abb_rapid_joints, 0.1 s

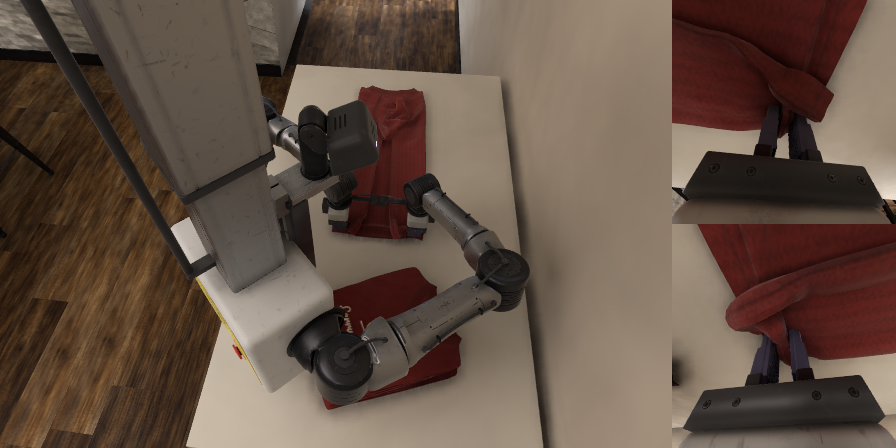R joints 87 11 -101 91 86 -78 -55, 493 36 817, 0 0 -100, 69 72 0, 17. L joints 73 51 -91 137 72 -88 43, 337 183 817, 0 -1 -100, -69 -72 0, 16. Torso joints 230. Base. Camera -108 -450 1905, 32 48 -82, 81 -59 -3
T_ROB_R: MoveAbsJ [86.5,10.6,-101.4,91.1,86.2,-78.1,-55.2], vmax, fine, tool0;
T_ROB_R: g_MoveTo 16.6;
T_ROB_L: MoveAbsJ [73.0,51.2,-91.4,137.2,72.1,-87.6,42.5], vmax, fine, tool0;
T_ROB_L: g_MoveTo 16.4;
Set_torso [230.0];
Set_base [0.0,0.0,0.0];

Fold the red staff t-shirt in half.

T_ROB_R: MoveAbsJ [86.3,10.3,-101.5,90.5,86.1,-77.9,-55.4], vmax, fine, tool0;
T_ROB_R: g_MoveTo 9.6;
T_ROB_L: MoveAbsJ [72.8,51.7,-91.6,136.9,71.8,-87.3,41.8], vmax, fine, tool0;
T_ROB_L: g_MoveTo 10.4;
